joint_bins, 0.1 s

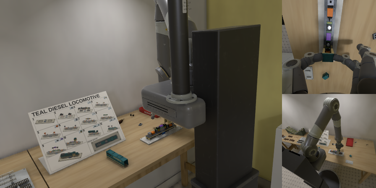R joints 24 44 1 130 -8 6 -25, 407 -149 77, 1 0 -100, 100 10 1, 27, tips 0 -29 158, 30 95 176, 0 21 160, -30 95 176. Torso joints 962. Base. Camera -531 580 596, 82 -50 -29, -54 -84 -9

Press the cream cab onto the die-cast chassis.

129 128 128 130 129 123 129 21 128 128 128 128 128 128 128 128 128 128 128 128 128 128 128 128
